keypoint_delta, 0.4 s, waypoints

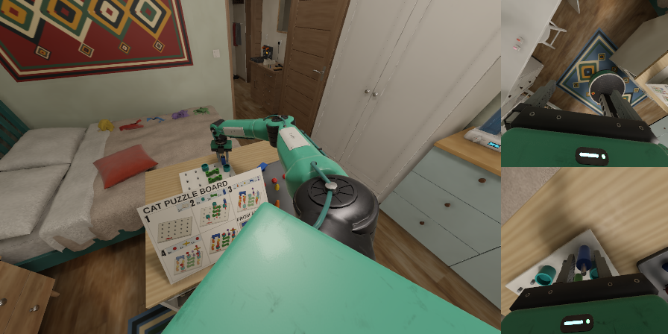R -159 641 751, -1 100 0, 100 1 2, 37. L -644 250 -195, 0 100 0, 57 0 82, 110. Base. Head -55 43. Camera 697, 0 68 73, 100 0 0

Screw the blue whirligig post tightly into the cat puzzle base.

R500500500501499492499499508 L500500500 B500500500
